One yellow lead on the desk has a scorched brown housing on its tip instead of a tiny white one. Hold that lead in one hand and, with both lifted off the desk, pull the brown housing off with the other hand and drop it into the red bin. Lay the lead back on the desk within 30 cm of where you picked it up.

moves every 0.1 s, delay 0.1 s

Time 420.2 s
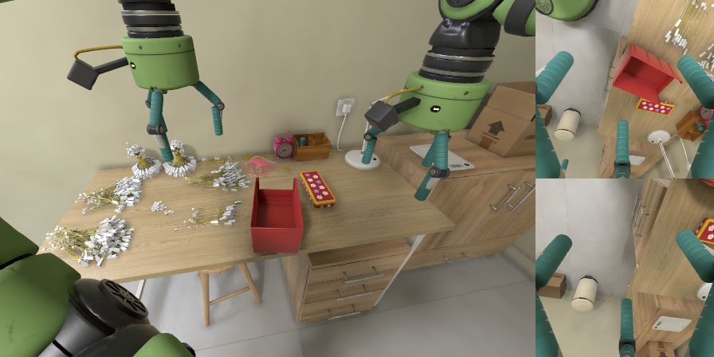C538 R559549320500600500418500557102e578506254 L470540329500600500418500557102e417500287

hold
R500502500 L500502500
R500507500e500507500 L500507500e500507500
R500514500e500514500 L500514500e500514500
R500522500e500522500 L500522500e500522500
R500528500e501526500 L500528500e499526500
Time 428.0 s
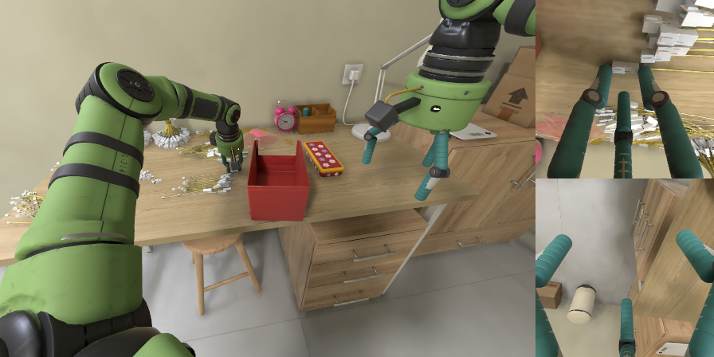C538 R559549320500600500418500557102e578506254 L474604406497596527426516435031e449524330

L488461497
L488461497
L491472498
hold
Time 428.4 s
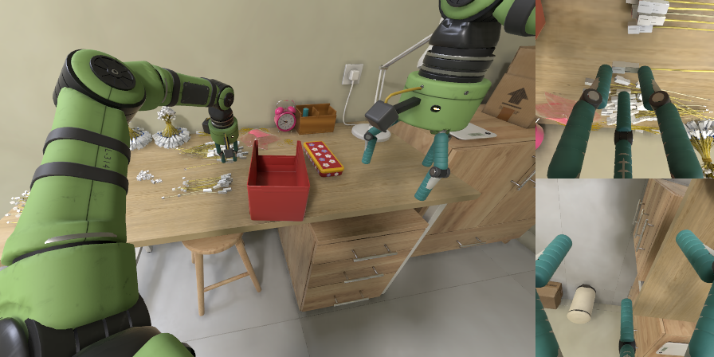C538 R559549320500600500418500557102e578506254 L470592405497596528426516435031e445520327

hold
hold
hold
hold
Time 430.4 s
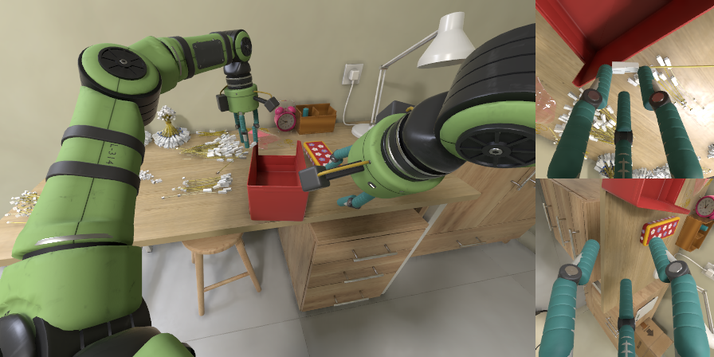C538 R536552319491574566428449547053e582490228 L491569388510599496492496400030e454519328

R480504501519503504500e487496504 L522494483491479494500
R476504503519503504494e496505518 L522494484491480493500
R473504507520503505500e499513530 L522495484491480493500
R472504511521503506493 L523495484491480493500
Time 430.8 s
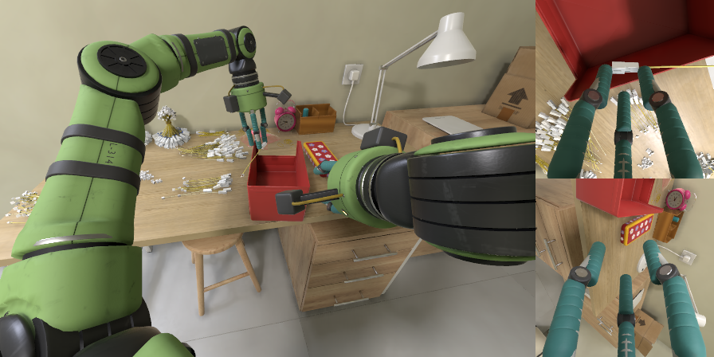C537 R530554319491558581432437538041e577488228 L498567382518598489516486402030e454518328

R473504514521503506500 L523495484490480494500
R475503515521503505497 L522495484490480494500e493500498
R480503514518502504500 L519496486491482494500e491501499
R484503511515502503500 L516496488493485495500
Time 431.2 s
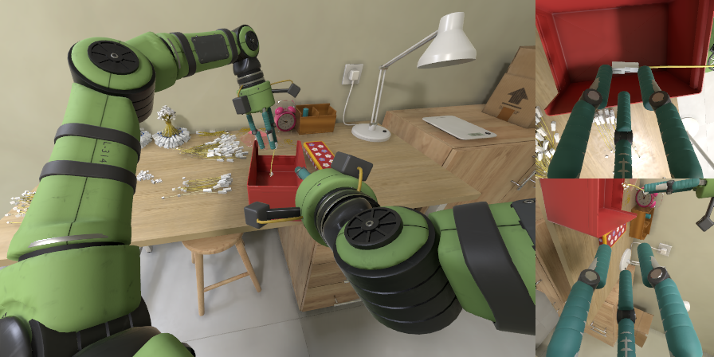C538 R521555323492537593437426524031e575494242 L506565377529594484537473411030e453517327

R490501507510501503500 L510497493
L505498496
hold
hold
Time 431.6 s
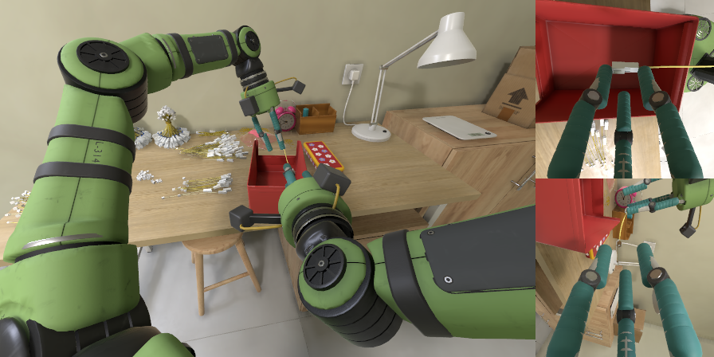C538 R517556326492524597440421514031e571499249 L510564374535592482547466418030e451517327

hold
R501504507500500499495
R503508514500500499490
R503511521
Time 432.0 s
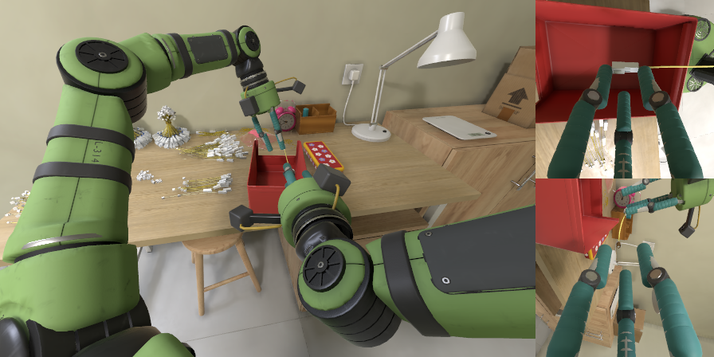C538 R517556327492523597440421514030e571499250 L510564374535592482547466418030e450517327

R503511524
R501508522
R500506517e497507508
R500503510e497503504
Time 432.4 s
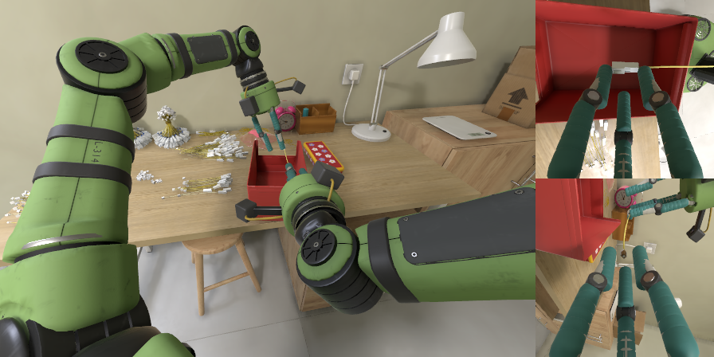C538 R518560334493523597440422514021e571503254 L510564374535592482547466418030e450517327

R500501505500500500497
hold
R500500500500500501481
R500500500
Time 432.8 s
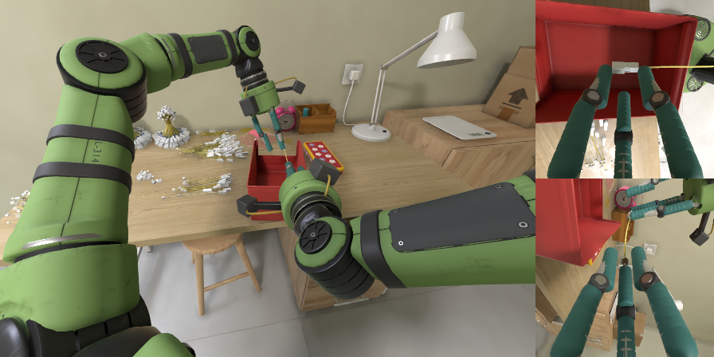C538 R518560337493523597440422514018e570504255 L510564374535592482547466418030e450517327

hold
hold
hold
R500499497
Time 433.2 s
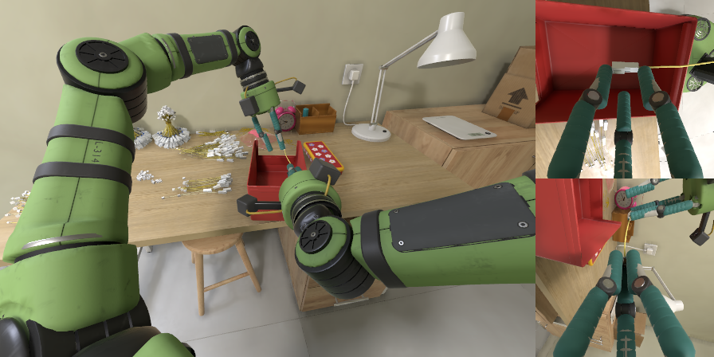C538 R517560337492523597440421514006e570504255 L510564374535592482546466418030e450517327

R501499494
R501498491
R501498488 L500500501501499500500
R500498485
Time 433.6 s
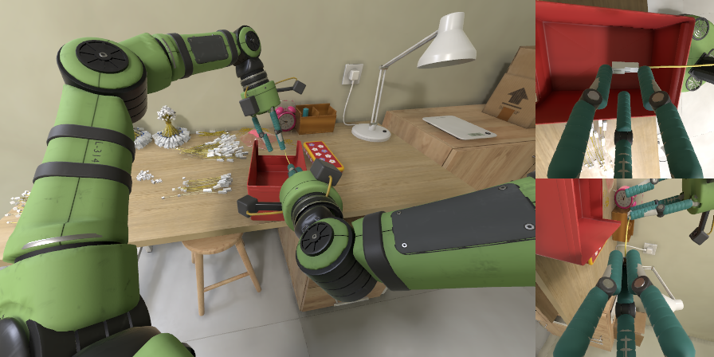C538 R518560336492523597440421514006e571504255 L510564373535592481546466418030e450517327

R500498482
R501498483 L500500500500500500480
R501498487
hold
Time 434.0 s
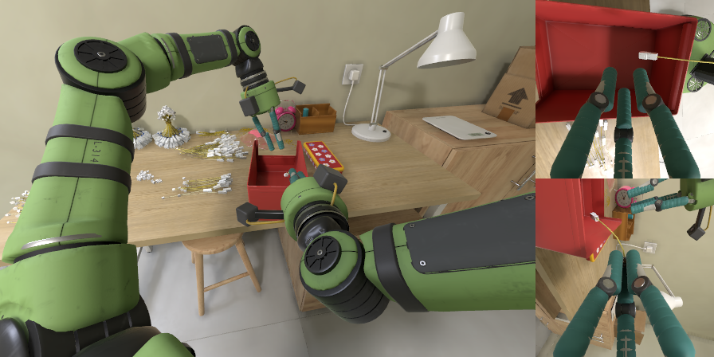C538 R518559331492523597440421514006e572502253 L510564374535592483547467418018e450517327

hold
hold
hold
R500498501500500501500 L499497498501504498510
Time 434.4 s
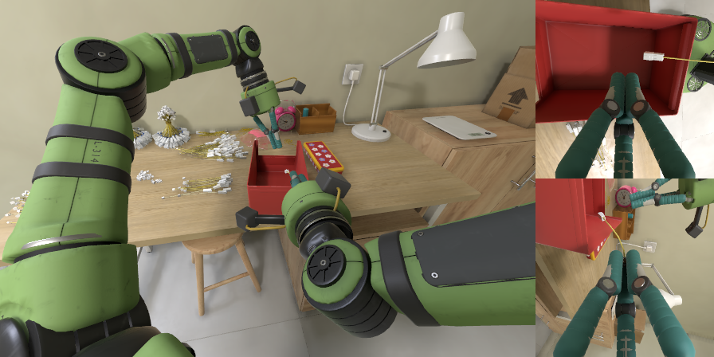C538 R518559329492523597440421514006e572501252 L510564374535592483547467418002e450517327

R500495502500500502500 L499493496502508495513
R499492504500500504500 L498488493504513491500
R499491505500499504500 L497486491505516489512
R499490506500499505500 L497485489506518488500
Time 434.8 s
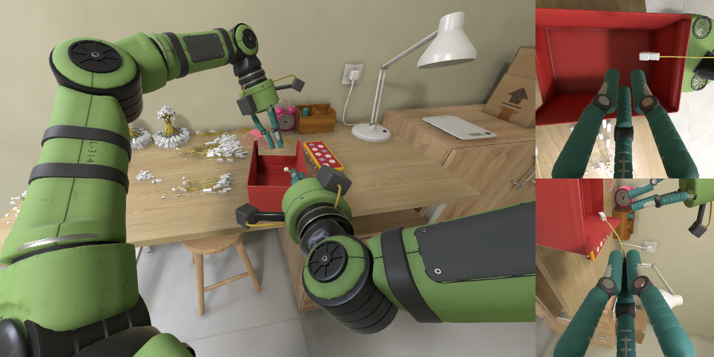C538 R518558329492523597442420514006e573501252 L510563373538591482539466414015e448517326

R499489506500499505500 L496485489506519488506
R499488506500500505500 L497487489506519488500
R499489506500500505500 L497488489505519488500
R499489506500500505500 L496491489505519488500
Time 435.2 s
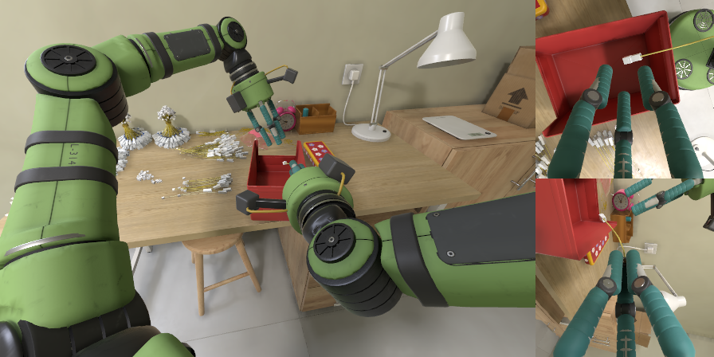C538 R518554331490523597446417514006e575502251 L509558369546586479515469406031e442518325

R499489506500499505500 L496492490506520487504
R499489506500499505500 L496495489506520488500
R499490505499499505500 L497496489506519488500
R499491505500500505500 L497497490505517489500
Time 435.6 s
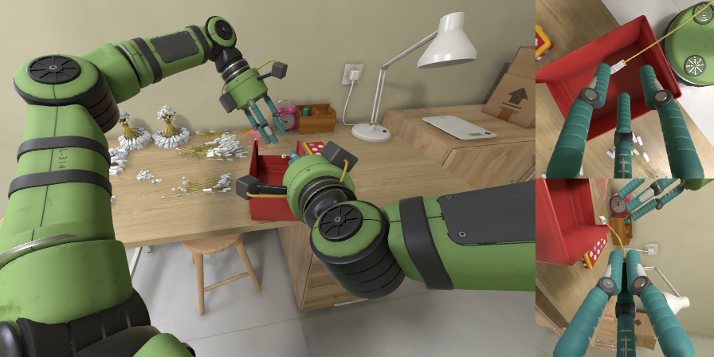C538 R517550333488522597451414514006e577502250 L508555365553581474489476404035e437521325

R500492504500500504500 L498498492504513491500
L498499495502509495500
R500497501
hold
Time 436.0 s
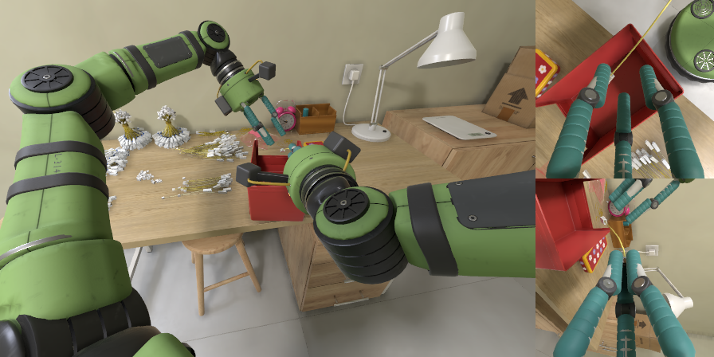C538 R517548335487522597455412514006e579502250 L507554363557576469471483406035e434524325

hold
hold
hold
L508508497503504498493
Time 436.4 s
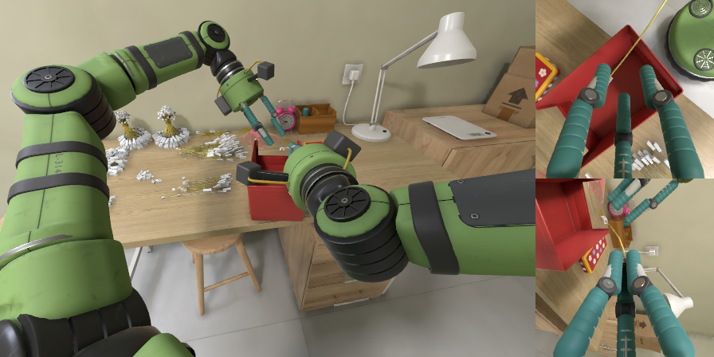C538 R517547335487522597456412514006e579502250 L507554362556576468469483406035e435524325

L515516493506508496487
L519521491506508496500
L517518493
L511511496
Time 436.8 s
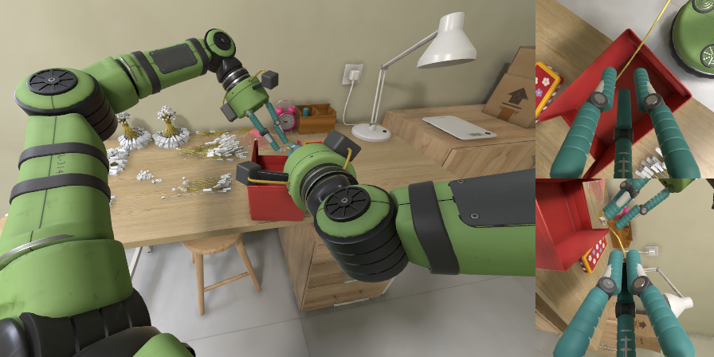C538 R517547335487522597455412514006e579502250 L511558361556576468462489408022e434525326

L505505498
hold
L500501500500500500478
hold
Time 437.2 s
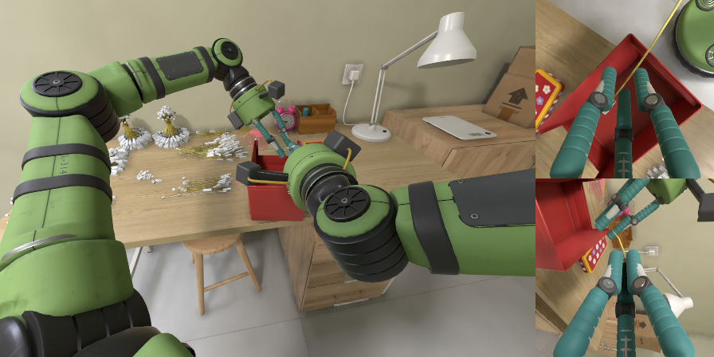C538 R517547335487522597455412514006e579502250 L513561359557576468461490408022e435526326

hold
hold
L500499500501500500500
L500496501505500501500
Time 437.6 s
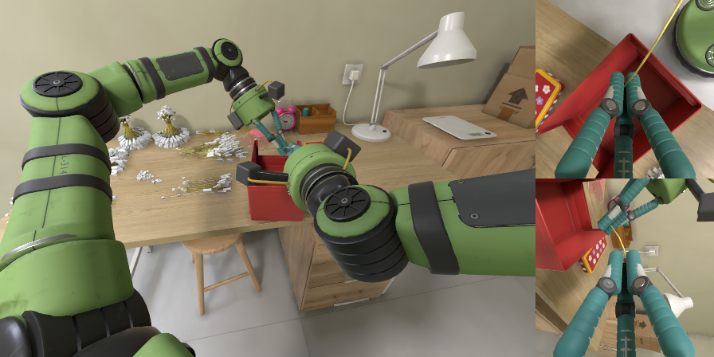C538 R517547335487522597455412514006e579502250 L513561360557576468461490408004e435526326

L499492503511500502500
L499488504517500502500
L499486505521500503500
L499486505521500503500
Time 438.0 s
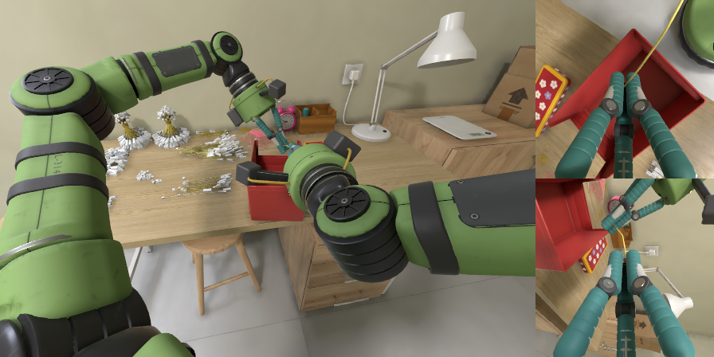C538 R517547335487522597455412514006e579502250 L513559360555580476461499408004e433524325

L500487504518500502500
L500491503512500501500
hold
hold
